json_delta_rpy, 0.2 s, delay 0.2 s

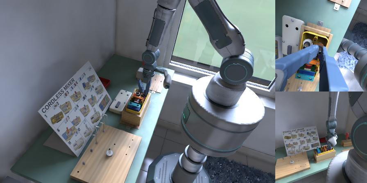R 400 -97 908, -2 1 -100, -99 13 2, 10. Base. Camera 351 767 1661, 8 -75 -66, -97 -20 10

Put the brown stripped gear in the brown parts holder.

{"arm": {"position": {"x": 0.1, "y": 0.1, "z": 2.5}, "grip": 0.08}}
